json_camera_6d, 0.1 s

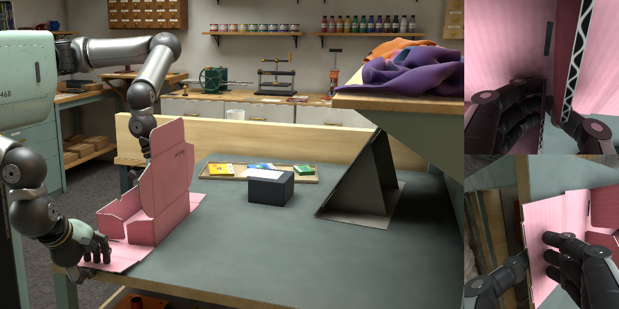R -291 228 994, 20 54 82, 20 -84 51, 10, tips 0 -18 145, 23 10 147, 0 10 147, -23 11 147. L -159 137 1311, 36 93 11, 28 -22 93, 0, tips 0 9 145, 23 -6 142, 0 -7 146, -23 -6 146. Base. Camera 1352, 0 -96 -26
{"right": {"position": [-0.291, 0.228, 0.994], "rotation": [-0.960, -0.064, 0.272, 0.200, -0.838, 0.508], "gripper": 0.010, "thumb": [0.000, -0.018, 0.145], "index": [0.023, 0.010, 0.147], "middle": [0.000, 0.010, 0.147], "ring": [-0.023, 0.011, 0.147]}, "left": {"position": [-0.159, 0.137, 1.311], "rotation": [-0.891, 0.304, 0.337, 0.279, -0.220, 0.935], "gripper": 0.000, "thumb": [0.000, 0.009, 0.145], "index": [0.023, -0.006, 0.142], "middle": [0.000, -0.007, 0.146], "ring": [-0.023, -0.006, 0.146]}, "base": [0.000, 0.000, 0.000]}

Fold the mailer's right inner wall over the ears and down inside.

{"right": {"position": [-0.287, 0.207, 0.999], "rotation": [-0.960, -0.065, 0.272, 0.207, -0.820, 0.534], "gripper": 0.006, "thumb": [0.000, -0.018, 0.145], "index": [0.023, 0.005, 0.147], "middle": [0.000, 0.005, 0.147], "ring": [-0.023, 0.011, 0.147]}, "left": {"position": [-0.158, 0.147, 1.317], "rotation": [-0.884, 0.312, 0.348, 0.284, -0.233, 0.930], "gripper": 0.000, "thumb": [0.000, -0.003, 0.139], "index": [0.023, -0.001, 0.144], "middle": [0.000, -0.001, 0.144], "ring": [-0.023, 0.000, 0.143]}, "base": [0.000, 0.000, 0.000]}
